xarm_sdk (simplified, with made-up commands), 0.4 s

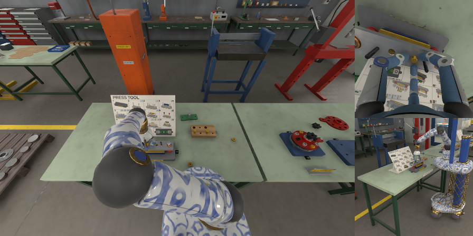R 353 328 972, 1 2 -100, 20 98 2, 26, tips 0 -21 147, 18 11 146, -18 10 146. Base. Head 0 50. Camera 17 151 1604, 65 0 -76, 0 -100 0
arm.set_servo_cartesian([353.2, 328.3, 972.0, 178.7, 0.5, 168.4])
arm.set_gripper_position(157)
arm.move_thumb(0.0, -21.3, 146.7)
arm.move_index(18.3, 10.7, 146.3)
arm.move_middle(-18.2, 10.4, 145.9)
base.move(0.0, 0.0, 0.0)
head.move(0.1, 49.8)

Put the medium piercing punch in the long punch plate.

arm.set_servo_cartesian([353.3, 328.8, 978.5, 178.7, 0.5, 168.4])
arm.set_gripper_position(166)
arm.move_thumb(0.0, -21.9, 146.7)
arm.move_index(19.2, 11.3, 146.3)
arm.move_middle(-18.7, 11.2, 146.9)
head.move(0.0, 49.8)
